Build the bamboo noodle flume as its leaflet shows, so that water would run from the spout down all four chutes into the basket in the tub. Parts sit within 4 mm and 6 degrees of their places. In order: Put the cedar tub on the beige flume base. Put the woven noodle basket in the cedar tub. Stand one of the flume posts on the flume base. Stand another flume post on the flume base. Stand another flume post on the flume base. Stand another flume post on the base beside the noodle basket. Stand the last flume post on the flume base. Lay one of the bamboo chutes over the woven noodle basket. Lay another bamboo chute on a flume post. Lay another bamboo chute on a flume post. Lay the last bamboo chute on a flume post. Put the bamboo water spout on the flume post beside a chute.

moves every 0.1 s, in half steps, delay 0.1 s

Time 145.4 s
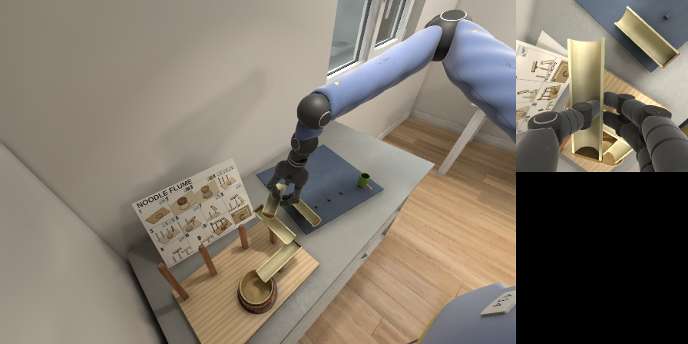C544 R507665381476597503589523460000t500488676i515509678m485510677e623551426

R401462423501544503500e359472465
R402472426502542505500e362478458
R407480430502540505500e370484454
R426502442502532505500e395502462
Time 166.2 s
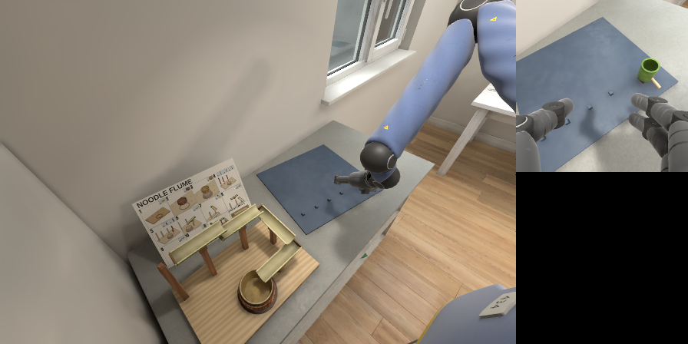C544 R586682414495578562599513491081t500447677i515551678m485551678e640542423

R576520546512494490500e654570488
R572520542511494489500e650566478
R568522541511494489500
R561526543510494491500
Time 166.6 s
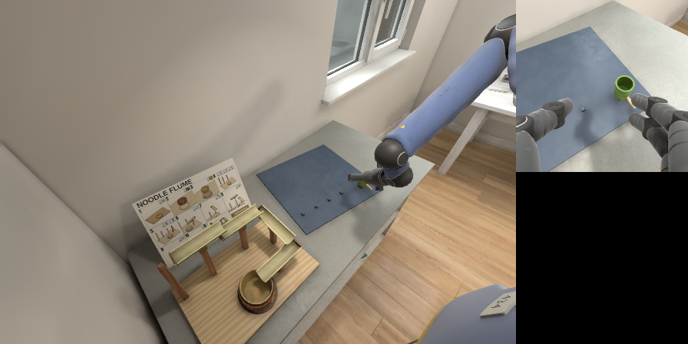C544 R603687425498574567600505497081t500447677i515551678m485551678e670556421

R553532542507496494500
R532532534503498497500e629566449
R511528521503498499500e590562462
R496516509
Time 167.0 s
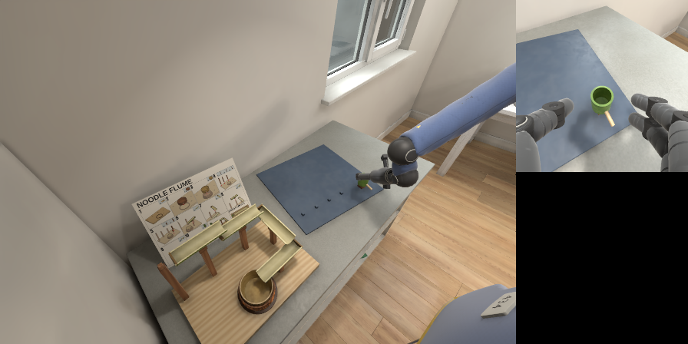C544 R614694434500571570600500500081t500447677i515551678m485551678e695567413

hold
hold
hold
hold
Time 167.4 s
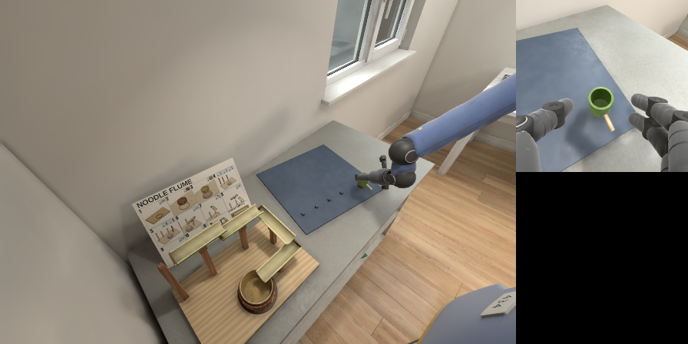C544 R614697436500571571600499501081t500447677i515551678m485551678e699571411

hold
R496496494
R492494493
hold
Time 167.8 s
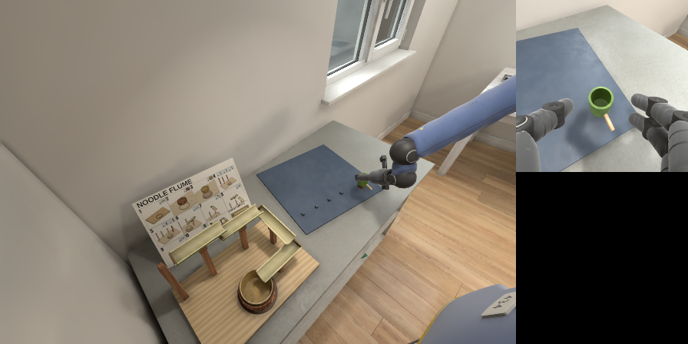C544 R614697436500571571600500501081t500447677i515551678m485551678e700572411

hold
hold
R499510504t500505500i500495500m500495500e527522485
R498522512e540540479
